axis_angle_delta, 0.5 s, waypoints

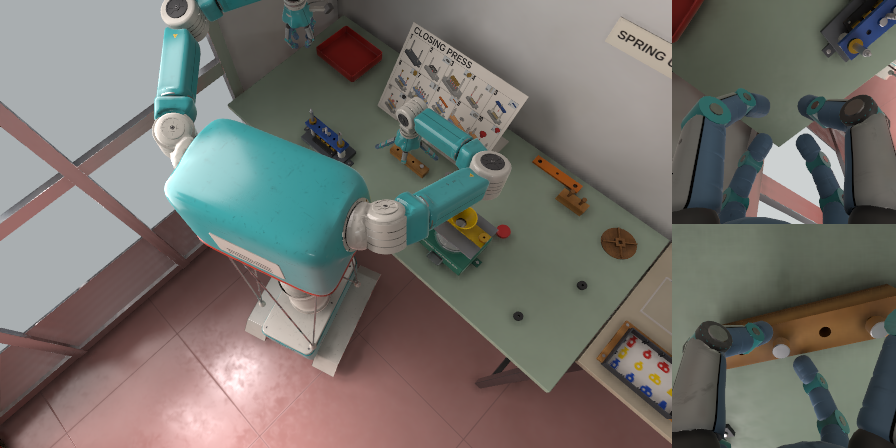R 448 -191 38, 1 0 -100, -98 -19 -1, 27, tips 0 -20 123, 96 0 109, 0 20 124, -94 0 110. L 521 194 304, 0 0 -100, -34 -94 0, 32, tips 0 23 123, 23 0 123, 0 -22 123, -23 0 123. Base. Camera -307 -391 1258, 33 22 -92, 44 -90 -6

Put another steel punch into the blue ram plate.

right position: 0.2 0.1 0.0; rotation: 0.22 0.30 0.93 0.1; gripper: 1.0; thumb: 0.0 0.9 0.0; index: 0.0 0.0 0.0; middle: 0.0 -1.0 -0.1; ring: -0.2 0.0 -0.2
left position: 0.0 0.0 0.0; gripper: 3.1; thumb: 0.0 0.0 0.1; index: 0.0 0.0 0.0; middle: 0.0 0.0 0.0; ring: 0.0 0.0 0.0
base: 0.0 0.0 0.0
